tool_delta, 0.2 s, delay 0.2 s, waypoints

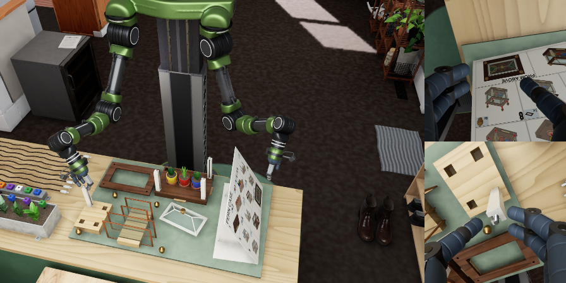R -547 1289 1068, 1 100 -1, -82 1 57, 29, tips 0 -24 146, 12 22 147, -12 23 146. L 284 1262 1128, 0 100 0, -44 0 -90, 59, tips 0 39 145, 12 -38 147, -12 -38 147. Base. Camera 2301, 1 69 72, 100 -1 0

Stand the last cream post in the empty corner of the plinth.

R500500507500500499499t500500499i500499500m500499500 L500500500499500499501t500499500i500500500m500500500 B500500500
